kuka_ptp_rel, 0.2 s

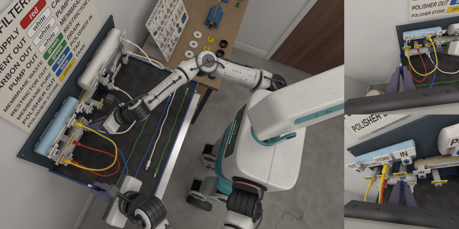R joints 105 -8 -103 59 70 -50 -88, 673 164 144, 70 31 -64, 0 -90 -44, 12. L joints 146 76 -117 117 85 -74 -139, 514 364 250, 71 0 -70, 0 -100 0, 12. Torso joints 393. Base. Camera 343 350 1030, 5 -38 -92, -93 -36 10

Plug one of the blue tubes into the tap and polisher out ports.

R: PTP_REL {A1 -1.03, A2 -0.49, A3 -0.08, A4 -3.06, A5 -0.20, A6 1.04, A7 -1.91}
R: GRIP(0.0)
L: PTP_REL {A1 -0.15, A2 -0.21, A3 -0.07, A4 -0.20, A5 -0.01, A6 0.16, A7 0.01}
L: GRIP(0.4)
